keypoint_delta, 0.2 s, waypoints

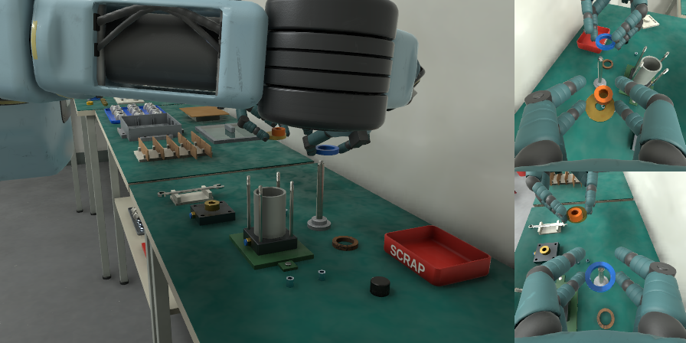R 113 192 815, -24 57 79, 96 0 29, 35, tips 19 -25 131, 19 25 131, -19 27 132, -19 -27 132. L 37 190 916, 54 57 -62, -75 0 -66, 34, tips 18 25 131, 19 -25 131, -19 -26 131, -19 26 131. Base. Camera 359, 0 29 96, 100 1 0

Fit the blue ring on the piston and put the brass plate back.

R494506523497500499506499501t500500500i500500500m500488498r500512498 L500500500497499497503499503t500500500i500500500m500520493r500479493
